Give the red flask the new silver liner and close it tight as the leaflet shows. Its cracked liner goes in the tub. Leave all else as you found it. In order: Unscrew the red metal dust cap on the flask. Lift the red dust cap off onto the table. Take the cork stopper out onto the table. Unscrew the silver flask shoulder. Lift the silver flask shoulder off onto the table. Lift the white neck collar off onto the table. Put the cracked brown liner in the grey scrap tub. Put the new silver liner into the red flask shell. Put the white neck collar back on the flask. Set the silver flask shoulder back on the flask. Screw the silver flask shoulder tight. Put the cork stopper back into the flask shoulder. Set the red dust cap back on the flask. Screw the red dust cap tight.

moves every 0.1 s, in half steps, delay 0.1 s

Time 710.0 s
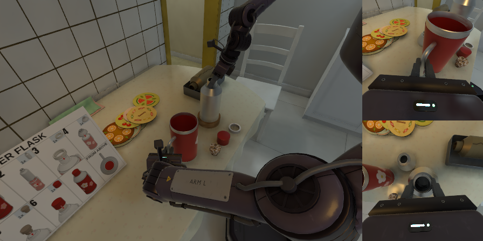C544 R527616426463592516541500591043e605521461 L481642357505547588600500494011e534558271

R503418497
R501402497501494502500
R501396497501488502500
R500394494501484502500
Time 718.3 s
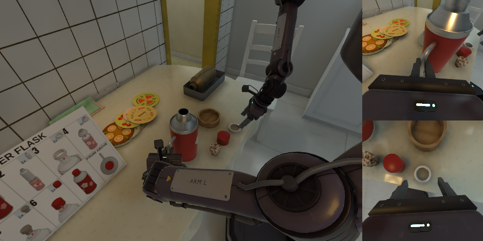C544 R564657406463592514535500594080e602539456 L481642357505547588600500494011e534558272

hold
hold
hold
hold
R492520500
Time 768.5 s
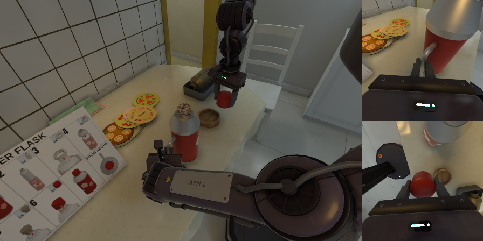C544 R535609387499600500423500563059e568509446 L481642356505547588600500494011e534558271

R464400484499436498500e488420476
R449410478501440497500e478428463
R430434471500442500500e466436446
R411466465500444500500e451456429
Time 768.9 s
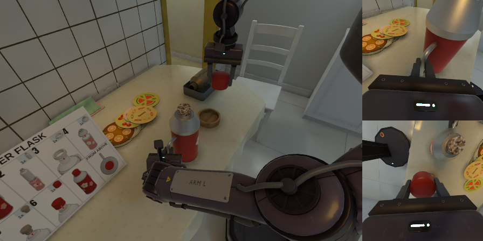C544 R526587385500600500402500521059e566492441 L481642357505547588600500494011e534558271

R405500463501444502500
R406528462501444502500
R421552468501448502500
R443568478499454503500
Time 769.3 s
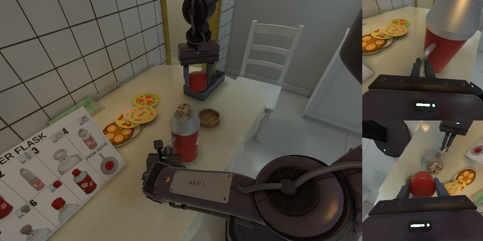C544 R506586376500600500402500478059e555487425 L481643356505547588600500494011e534558271

R467566487499466503500
R486552496501482502500
R497532499
R502512499
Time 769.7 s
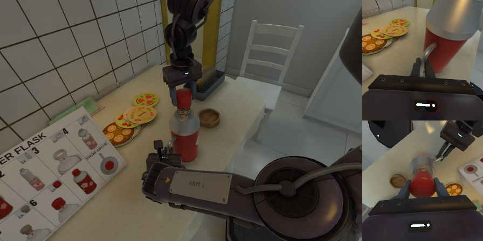C544 R496599373500600500411500454059e548494416 L481643356506547588600500494011e534558271

hold
hold
hold
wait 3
R504500501
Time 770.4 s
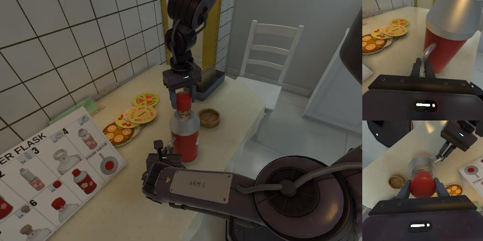C544 R496601373500600500411500454059e547495415 L481643356505547588600500494011e534558271

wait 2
R503498501
hold
R503500501
R504514501
R504528501
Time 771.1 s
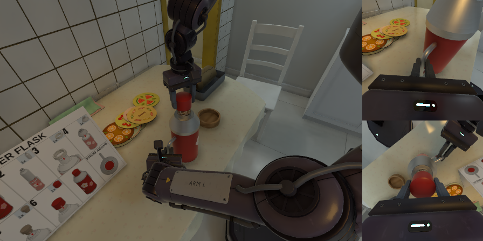C544 R496601373500600500411500454059e547495415 L481642356505547588600500494011e534558271

R504530499
R504528499
R504522499
R504518499
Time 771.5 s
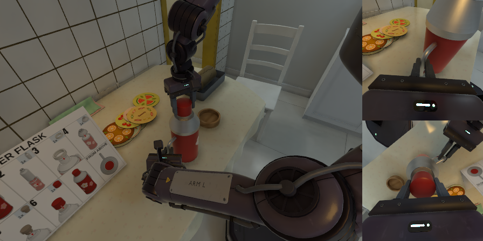C544 R496608373500600500411500454059e546499415 L481643356505547588600500494011e534558271

R504518499500498500500
hold
R504502499500500500500
R504502501
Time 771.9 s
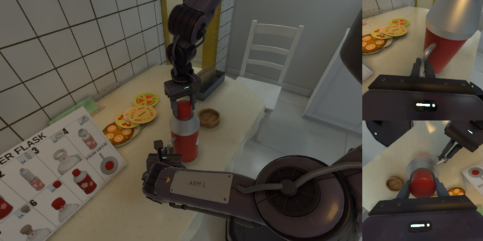C544 R496610373500600500412500453059e546500414 L481643356505547588600500494011e534558271

R504502501498508501500
R504502501498544501500
R504502501498582501500
R503504501499598498500
